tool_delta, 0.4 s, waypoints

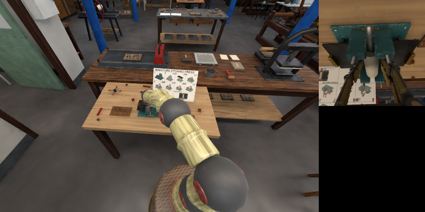R -66 804 738, 4 85 53, -100 0 7, 56. Base. Head -29 48. Camera 905, 0 75 66, 100 0 0

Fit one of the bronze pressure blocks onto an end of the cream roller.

R467482449499499495500 B500500500
